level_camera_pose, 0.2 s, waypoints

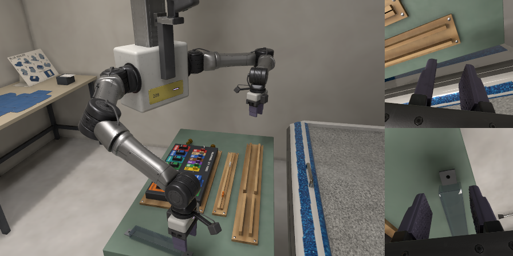R -36 648 603, 0 100 0, -43 0 -90, 52. L 282 526 1225, 0 100 0, 70 0 71, 33. Base. Camera 705, -1 44 90, 100 2 0
R491662401500600500457500410052 L570632556500600500570500571033 B500500500

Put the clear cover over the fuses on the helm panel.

R491663401500600499457499410052 L570631556
